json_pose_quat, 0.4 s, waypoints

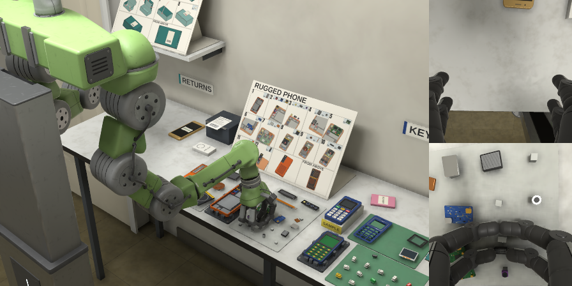R 456 -280 3, 10 -18 -98, -99 6 -11, 0, tips 18 -7 130, 18 5 130, -18 14 130, -18 -14 131. L 531 357 164, 0 0 -100, 0 -100 0, 126, tips 18 74 147, 18 -74 147, -18 -74 147, -18 74 147. Base. Camera -617 -1088 1077, 63 59 -50, 66 -75 -3
{"right": {"position": [0.456, -0.280, 0.003], "rotation": [0.026, 0.678, -0.728, 0.098], "gripper": 0.000, "thumb": [0.018, -0.007, 0.130], "index": [0.018, 0.005, 0.130], "middle": [-0.018, 0.014, 0.130], "ring": [-0.018, -0.014, 0.131]}, "left": {"position": [0.531, 0.357, 0.164], "rotation": [0.000, -1.000, 0.000, 0.001], "gripper": 0.126, "thumb": [0.018, 0.074, 0.147], "index": [0.018, -0.074, 0.147], "middle": [-0.018, -0.074, 0.147], "ring": [-0.018, 0.074, 0.147]}, "base": [0.000, 0.000, 0.000]}

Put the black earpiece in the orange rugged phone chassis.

{"right": {"position": [0.458, -0.278, 0.015], "rotation": [0.029, 0.667, -0.738, 0.096], "thumb": [0.018, -0.005, 0.129], "index": [0.018, 0.002, 0.129], "middle": [-0.018, 0.010, 0.129], "ring": [-0.018, -0.009, 0.129]}, "left": {"position": [0.532, 0.357, 0.164]}}
